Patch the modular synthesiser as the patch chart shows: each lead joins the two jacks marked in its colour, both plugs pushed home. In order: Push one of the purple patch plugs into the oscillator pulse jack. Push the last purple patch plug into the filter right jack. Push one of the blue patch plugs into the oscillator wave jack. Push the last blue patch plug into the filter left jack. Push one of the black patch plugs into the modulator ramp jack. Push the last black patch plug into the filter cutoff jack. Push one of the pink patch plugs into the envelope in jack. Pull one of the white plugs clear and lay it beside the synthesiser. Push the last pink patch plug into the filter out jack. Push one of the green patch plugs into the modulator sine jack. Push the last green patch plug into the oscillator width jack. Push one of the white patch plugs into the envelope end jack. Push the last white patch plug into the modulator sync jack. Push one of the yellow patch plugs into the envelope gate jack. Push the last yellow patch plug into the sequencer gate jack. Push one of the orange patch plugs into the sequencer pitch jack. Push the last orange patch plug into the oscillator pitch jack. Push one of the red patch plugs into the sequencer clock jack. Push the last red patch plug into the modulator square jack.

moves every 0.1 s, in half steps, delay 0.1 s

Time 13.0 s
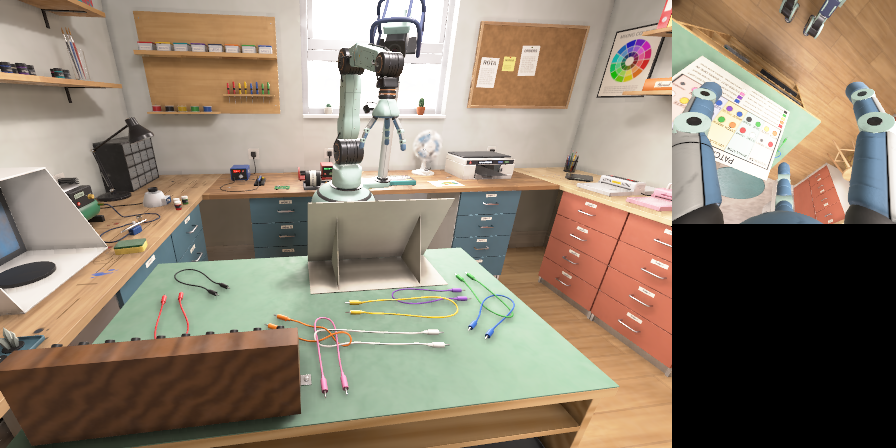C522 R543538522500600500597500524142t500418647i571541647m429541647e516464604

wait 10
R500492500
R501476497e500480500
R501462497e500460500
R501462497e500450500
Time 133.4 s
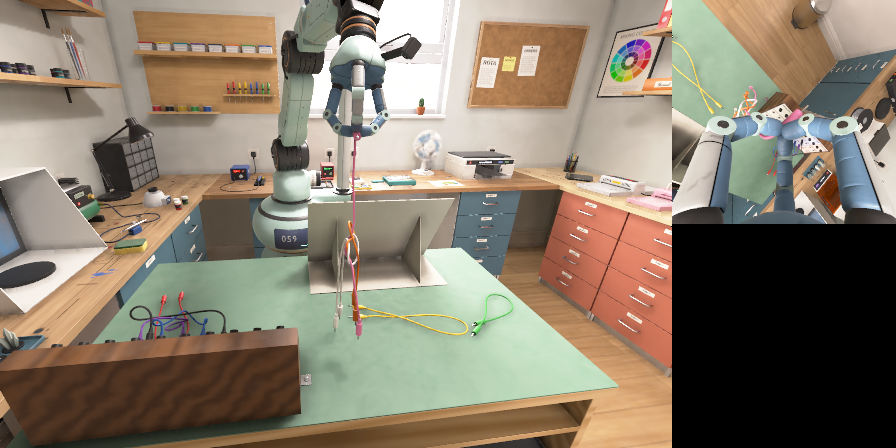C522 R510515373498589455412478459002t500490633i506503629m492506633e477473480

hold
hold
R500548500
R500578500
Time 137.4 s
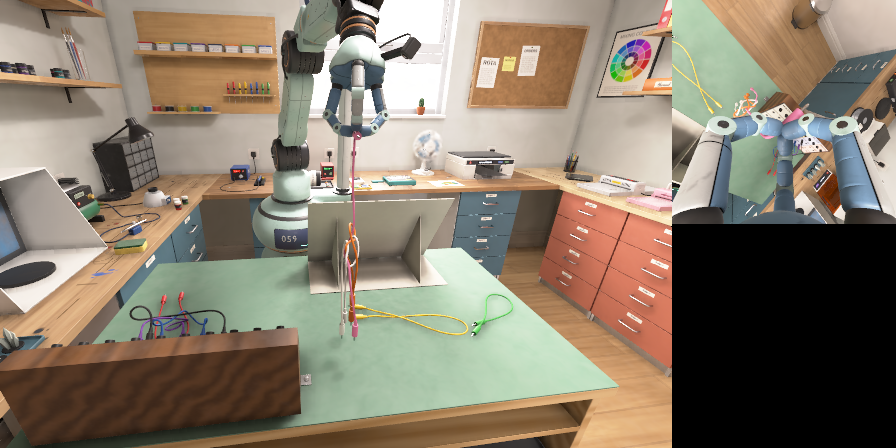C522 R510515373498589455412478459002t500490633i506503629m492506633e477473480

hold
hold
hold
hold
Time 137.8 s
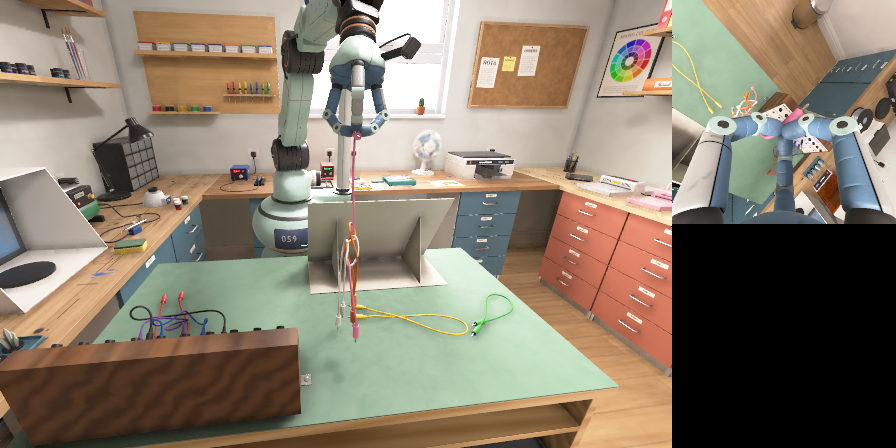C522 R510515373498589455412478459002t500490633i506503629m492506633e477473480

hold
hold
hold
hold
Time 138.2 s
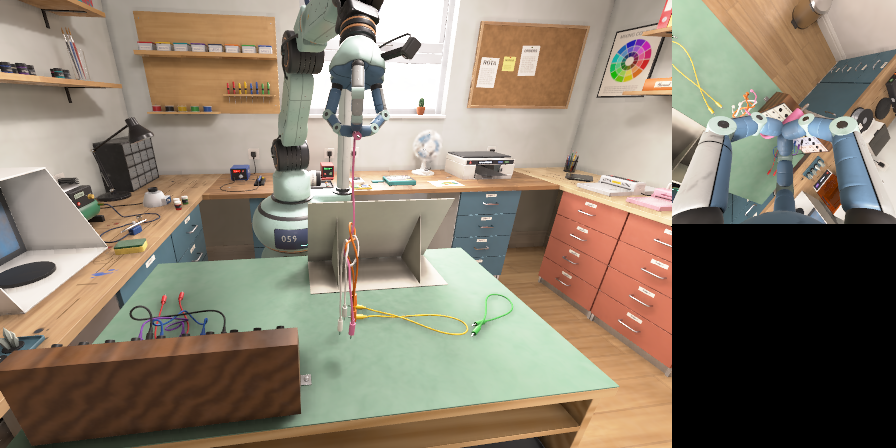C522 R510515373498589455412478459002t500490633i506503629m492506633e477473480

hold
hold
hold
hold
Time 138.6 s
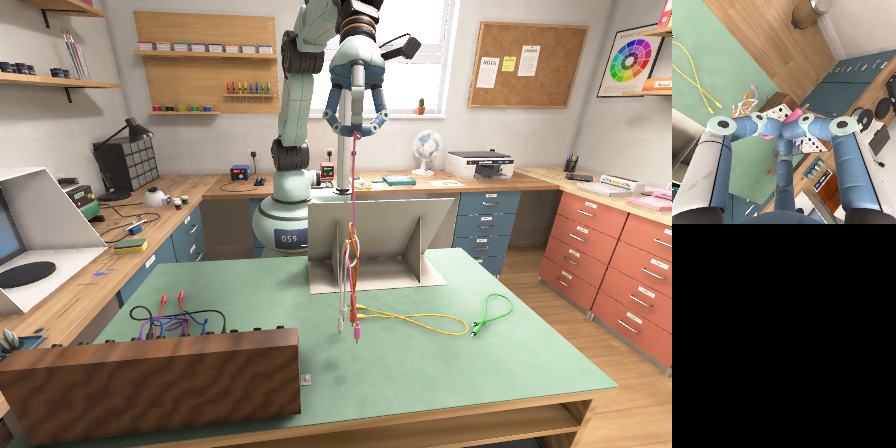C522 R510515373498589455412478459002t500490633i506503629m492506633e477473480

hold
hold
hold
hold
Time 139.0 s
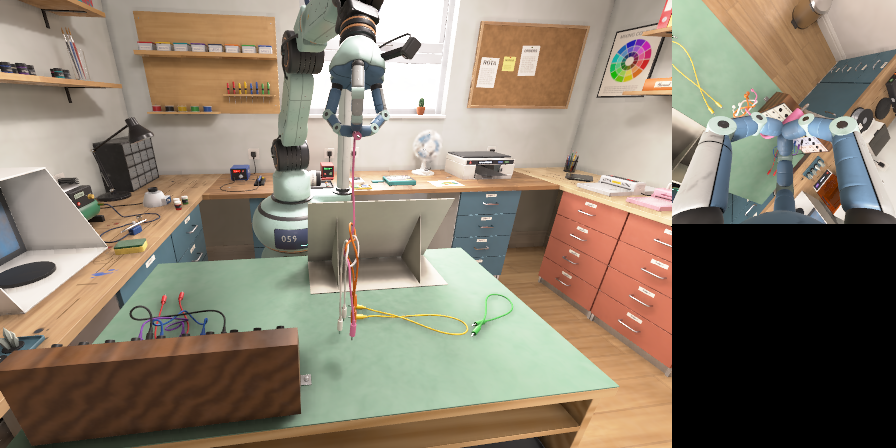C522 R510515373498589455412478459002t500490633i506503629m492506633e477473480

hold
R498462508483500500500
R499422516467500501500
R498400526461500503500
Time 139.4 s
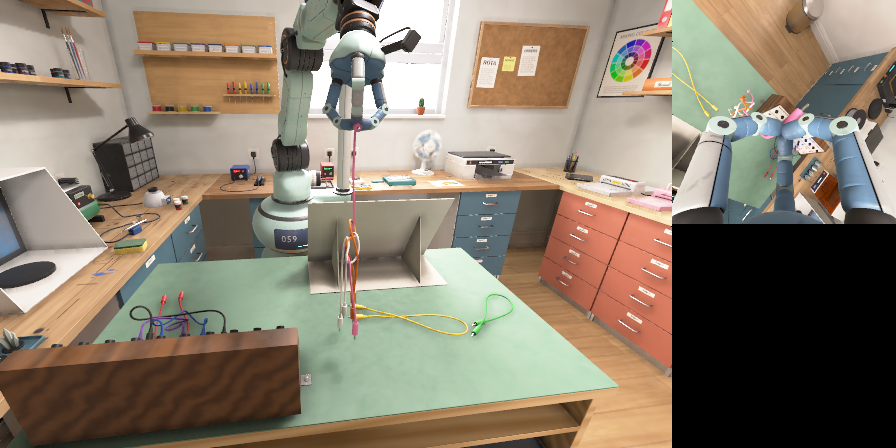C522 R510509373498585447412474461002t500490633i506503629m492506633e477471483

R499426523465500502500
R498552508477500502500
R498686501
R500622500
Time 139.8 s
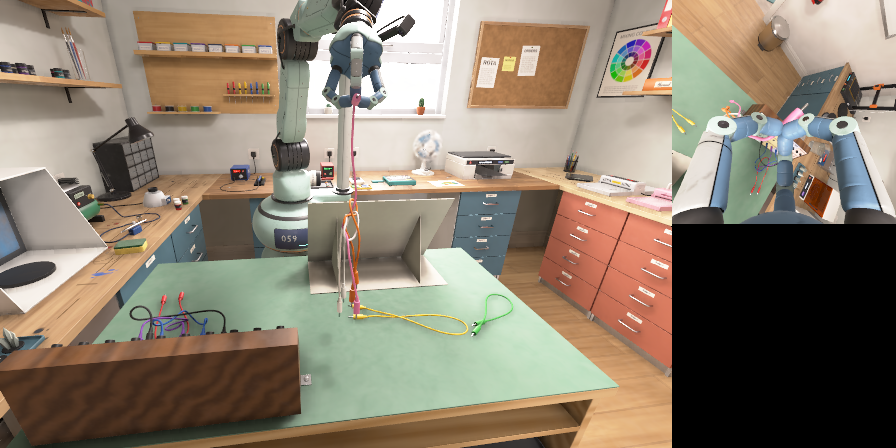C522 R509509376497572430412465467002t500490633i506503629m492506633e472463497

R501424502
R501304504
R499424506502500499500
R499624498
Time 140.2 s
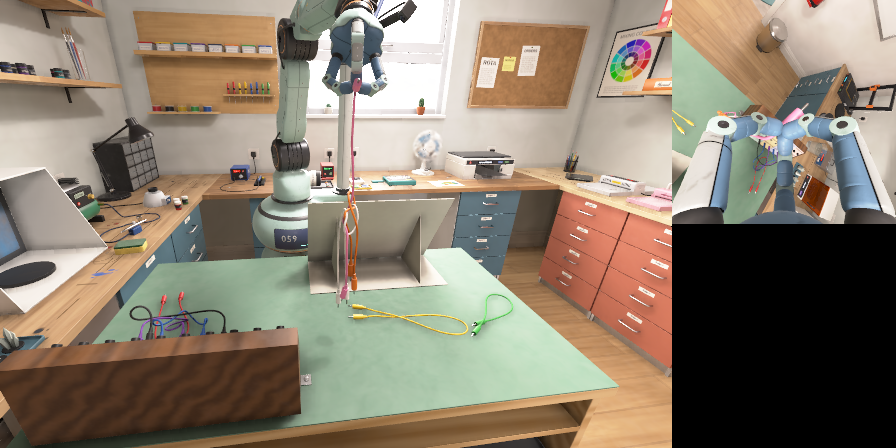C522 R509495377498571430412465468002t500490633i506503629m492506633e472463497

R501644494
R500478500
R499332503
R499354506t500505497m506495495
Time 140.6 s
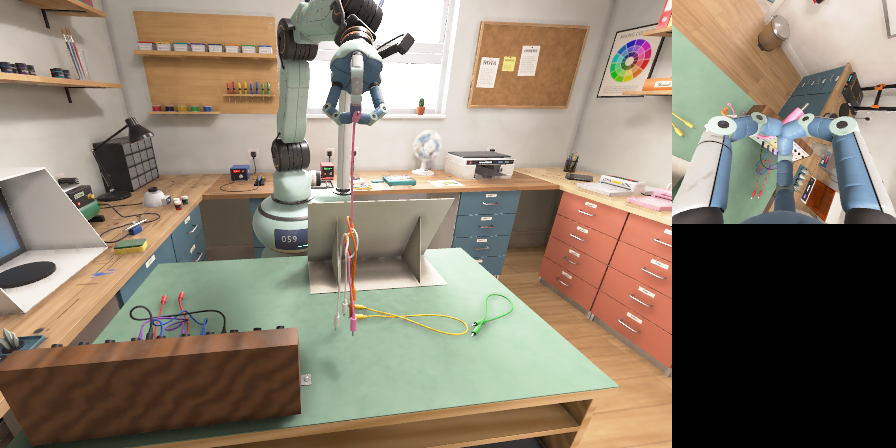C522 R509504376497572430412465468002t500490633i506503629m492506633e472463497

R500520500
R501664494
R500612500i499500500
R499442503
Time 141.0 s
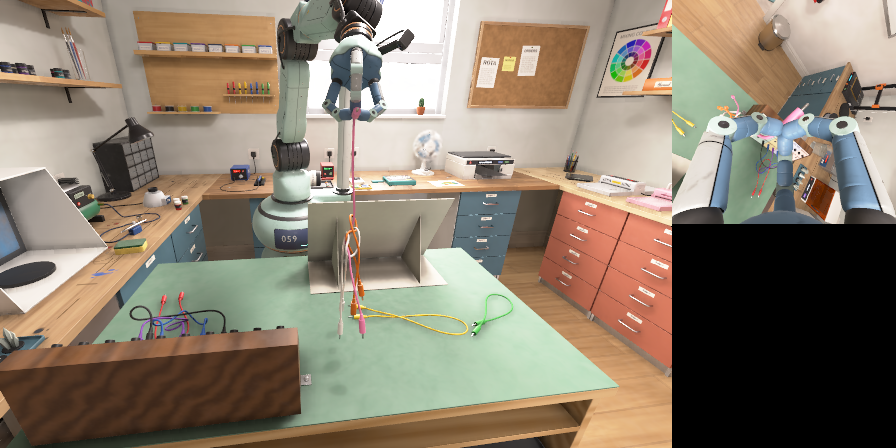C522 R509512376497572431412465467002t500490633i506503629m492506633e472463497

R498334504t500506496i498499499m507494494
R499348503
R502490499
R502632496
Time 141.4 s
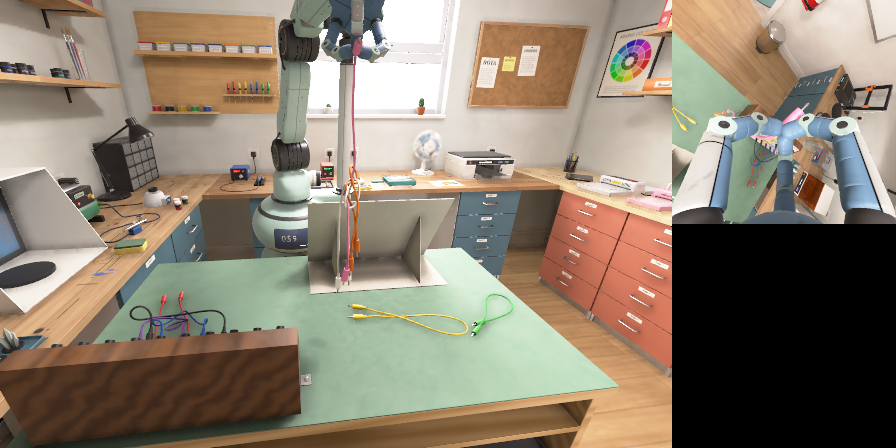C522 R509485377498572430412466467002t500491633i506503629m492506633e473464495

R500660500
R499534503
R499404503
R499348503
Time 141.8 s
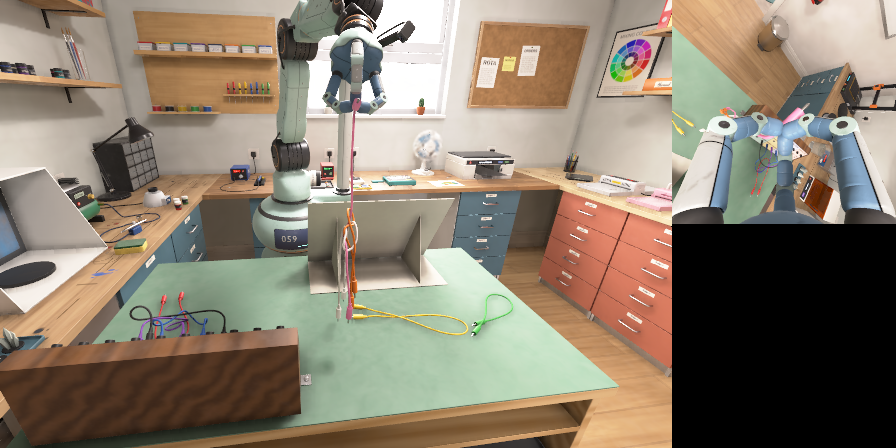C522 R509501376497572430412465468001t500491633i506503629m492506633e472463497

R500350500
R501456497
R501584497
R497652499
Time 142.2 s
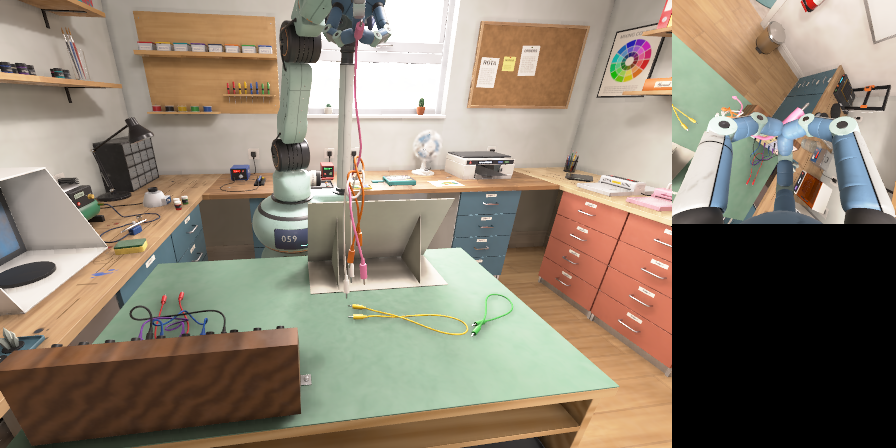C522 R509484376497572431412465467001t500491633i506503629m492506633e475465493

R498626504
R499512503
R501408502
R501364502
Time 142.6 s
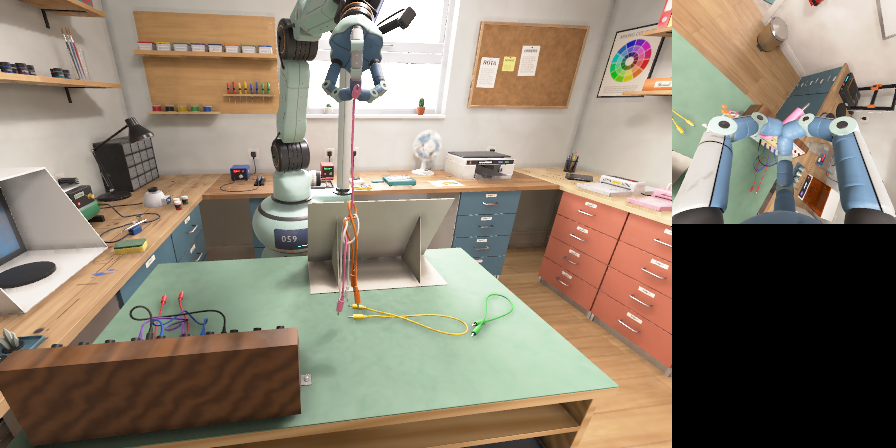C522 R509497376497572430412465468001t500491633i506503629m492506633e472463497

R502364499
R501416497
R501524497
R500610500
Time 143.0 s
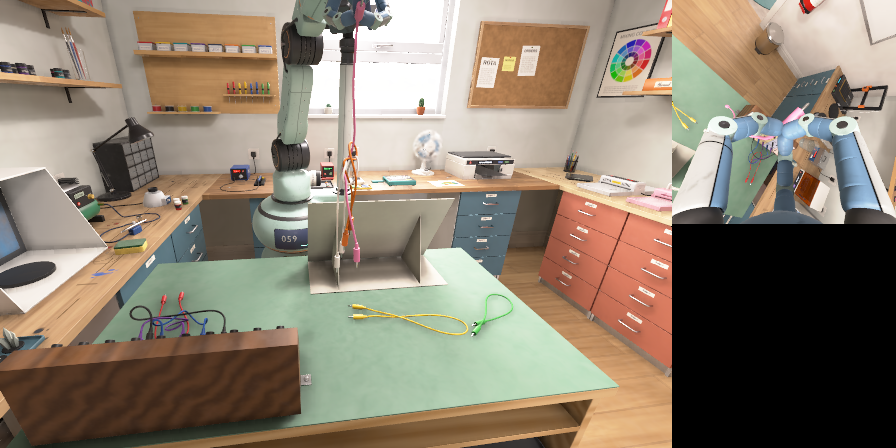C522 R509476376498572431412466467001t500491633i506503629m492506633e476467490

R498628504
R498586504
R500534500
hold
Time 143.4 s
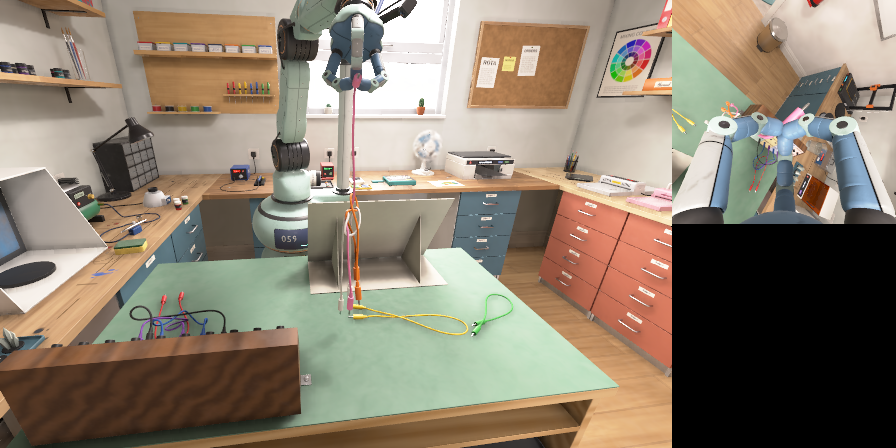C522 R509497376497572430412465467001t500491633i506503629m492506633e472463497

hold
hold
hold
hold
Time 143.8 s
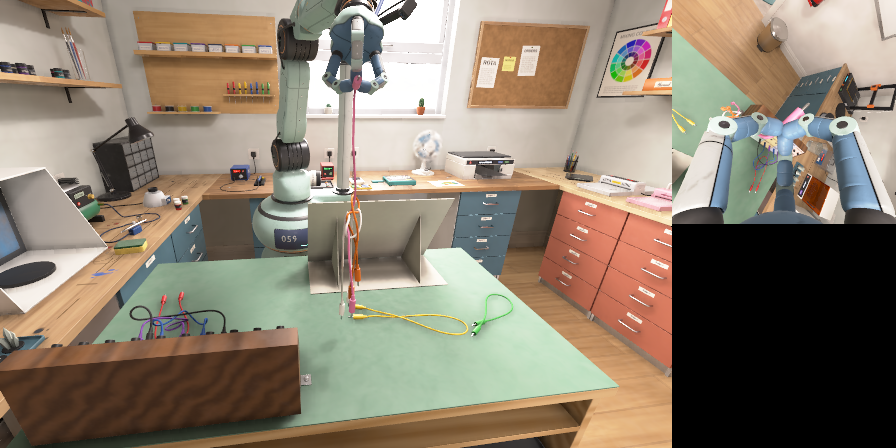C522 R509497376497572431412465467001t500491633i506503629m492506633e472463497

hold
hold
hold
hold
